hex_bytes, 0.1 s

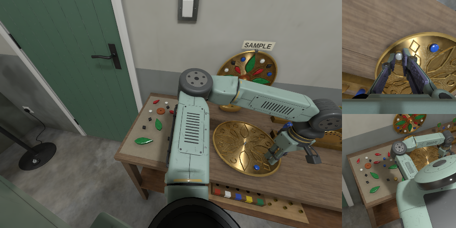R 420 496 253, 0 100 0, -99 0 -14, 17. Base. Camera 1306, 0 70 72, 100 0 0

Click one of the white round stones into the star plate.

800800800800800800BCB800800800
